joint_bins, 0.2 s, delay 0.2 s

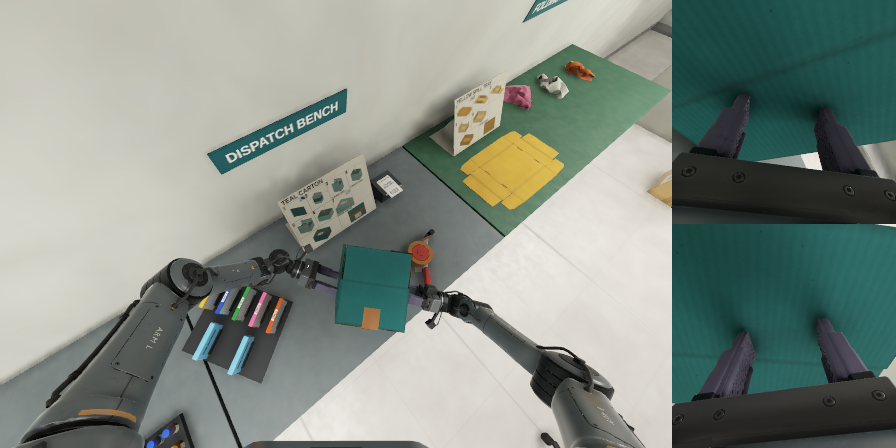R joints 17 41 -68 51 -13 81 70, 355 -228 184, 22 97 11, -61 5 79, 64. L joints 57 15 -145 52 48 49 -65, 385 6 190, -29 -92 -27, -80 8 59, 67. Torso joints 762. Base. Head 0 64. Camera 222 0 1004, 44 0 -90, 0 -100 0

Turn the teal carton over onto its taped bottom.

123 131 123 133 150 122 98 174 136 127 127 140 109 112 74 182 127 128 128 128 128 128
